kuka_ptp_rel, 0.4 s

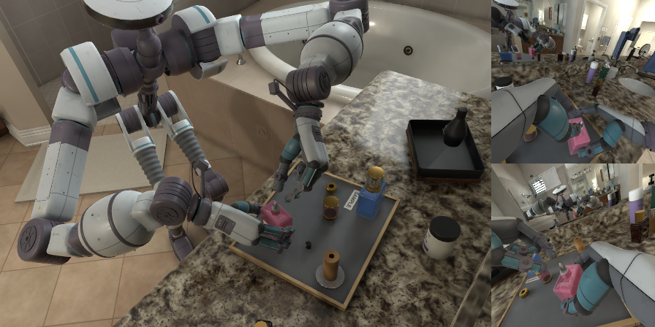R joints 89 38 -45 111 -118 57 -109, 781 24 59, -5 79 -60, 100 7 0, 67, tips 22 14 153, 30 101 154, 6 101 154. L joints 140 54 -95 113 78 -44 85, 777 61 145, 2 -66 -75, -100 -4 2, 5, tips 21 -40 153, 24 -77 155, 9 -55 80. Torso joints 293. Camera 1270 -264 809, -65 31 -69, 52 85 -10

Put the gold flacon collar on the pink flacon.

R: PTP_REL {A1 0.08, A2 -0.03, A3 0.01, A4 -0.05, A5 0.05, A6 0.04, A7 -0.02}
R: GRIP(51.7)
L: PTP_REL {A1 5.84, A2 2.99, A3 -1.89, A4 -0.85, A5 4.40, A6 -11.01, A7 -15.51}
L: GRIP(25.6)
L: SET_thumb({thumb_x -0.1, thumb_y 10.0, thumb_z 0.0})
L: SET_index({index_x -0.6, index_y -10.8, index_z 0.0})
L: SET_middle({middle_x 0.0, middle_y 2.2, middle_z 7.2})
